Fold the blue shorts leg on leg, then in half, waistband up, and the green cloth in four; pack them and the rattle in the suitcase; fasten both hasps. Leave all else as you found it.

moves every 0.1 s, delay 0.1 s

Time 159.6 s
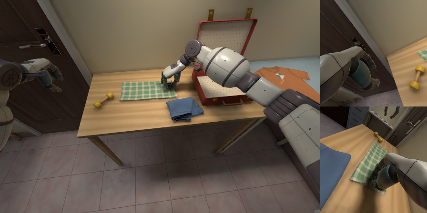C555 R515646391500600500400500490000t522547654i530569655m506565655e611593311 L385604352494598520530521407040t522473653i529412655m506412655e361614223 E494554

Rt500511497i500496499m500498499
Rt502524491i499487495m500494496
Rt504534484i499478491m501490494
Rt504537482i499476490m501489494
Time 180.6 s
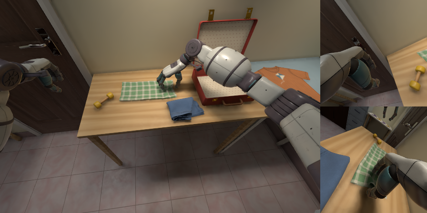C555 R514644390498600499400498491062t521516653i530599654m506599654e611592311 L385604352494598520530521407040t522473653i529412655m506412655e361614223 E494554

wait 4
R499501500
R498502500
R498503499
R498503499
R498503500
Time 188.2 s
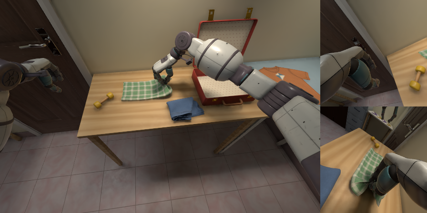C555 R502634389503600500401503490000t521538652i529555652m507553651e604588317 L385604352494598520530521407040t522473653i529412655m506412655e361614223 E494554

R493489500500501498500
R493491500500501497500
R494493499
R495494500500500499500
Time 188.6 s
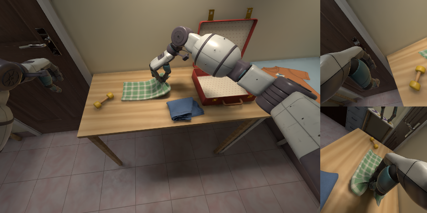C555 R499630389506600500401506491000t521538652i529555652m507553651e602586319 L385604352494598520530521407040t522473653i529412655m506412655e361614223 E494554

R497497500
hold
hold
hold
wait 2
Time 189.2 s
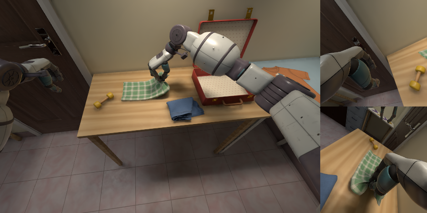C555 R498630389507600500401507491000t521538652i529555652m507553651e601586320 L385604352494598520530521407040t522473653i529412655m506412655e361614223 E494554

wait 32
R497498500500500498500
R493496500501500497500
R490495499501500497500
R490496499500500497500
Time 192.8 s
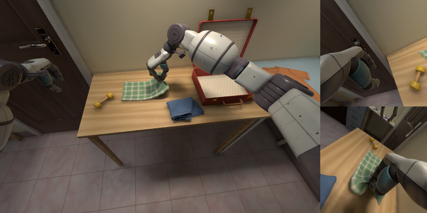C555 R496628389510599501401510492000t521538652i529555652m507553651e599584321 L385604352494598520530521407040t522473653i529412655m506412655e361614223 E494554

R490495499500500496500
R489494499500500495500e489490509
R488494499501500495500e489490509
R487495499501500495500e487491508
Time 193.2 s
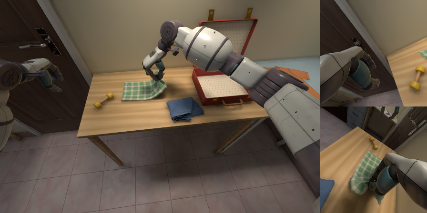C555 R492626388517599501402517492000t521538652i529555652m507553651e594581325 L385604352494598520530521407040t522473653i529412655m506412655e361614223 E494554

R487496499500500495500
R487496499500501495500
R486498499501501494500
R486498500501500494500
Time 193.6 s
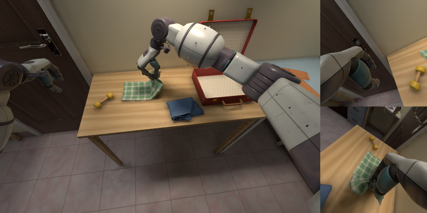C555 R486625388524597502403525493000t521538652i529555652m507553651e588578328 L385605352494598520530521407040t522473653i529412655m506412655e361614223 E494554

R486499499500500494500
R485500499500500493500
R486501500501500493500
R486501500501501493500
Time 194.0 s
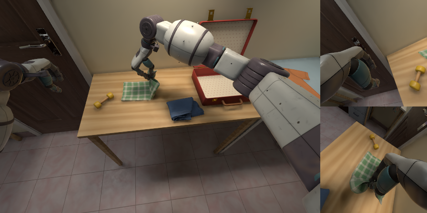C555 R480625387534594502406534493000t521538652i529555652m507553651e579576331 L385605353494598520530521407040t522473653i529412655m506412655e361614223 E494554

R486501499500501493500
R485500499500500493500
R485501499501500493500
R486501500501500493500
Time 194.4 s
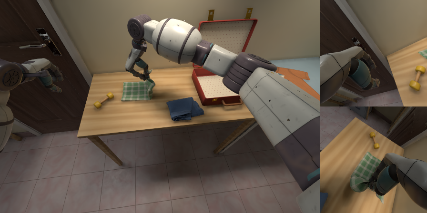C555 R475625387544590503410544494000t521538652i529555652m507553651e569573333 L385605352494598520530521407040t522473653i529412655m506412655e361614223 E494554

R487502500501500493500
R486502500501501493500
R486503499501501493500
R486504499500500492500t504529490e474490504
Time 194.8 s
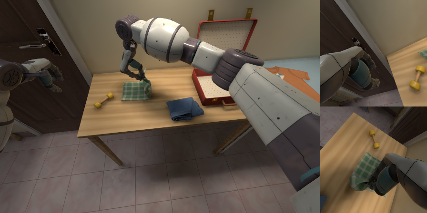C555 R469626387553585503415553495000t521538652i529555652m507553651e559570335 L385605352494598520530521407040t522473653i529412655m506412655e361614223 E494554

R486506500500500493500
R487506500501500493500
R488508499501501493500
R488507499501501494500
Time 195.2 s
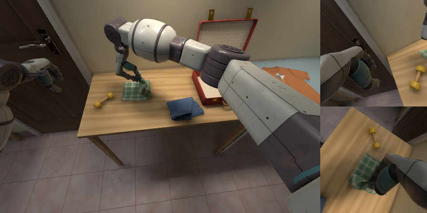C555 R464628386562578503422562496000t521539652i529556652m507553651e547567335 L385604352494598520530521407040t522473653i529412655m506412655e361614223 E494554

R489508499500500494500
R490508500501500494500t504529489
R490508500501500494500
R491507500500500494500
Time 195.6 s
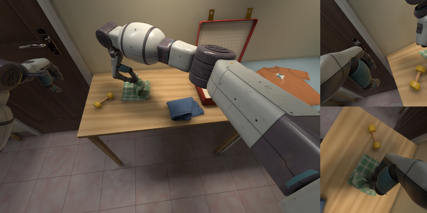C555 R460631386569572503428569497000t521539652i529556652m507553651e537567334 L385604352494598520530521407040t522473653i529412655m506412655e361614223 E494554

R492507500500500495500e479496497
R493507500501501495500e481493498
R493507499501501495500e482492498
R494506499500500496500e483494498
